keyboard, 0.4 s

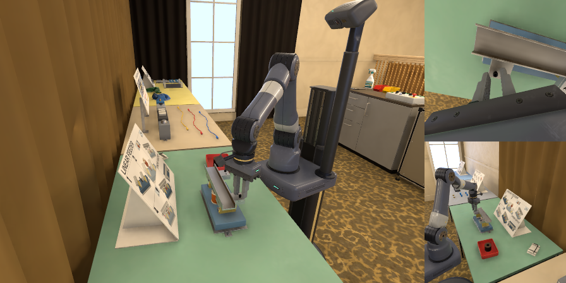R 102 463 688, -1 100 0, -70 0 71, 22. Base. Camera 586, 1 38 93, 100 -2 0

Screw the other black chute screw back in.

> f1 e1
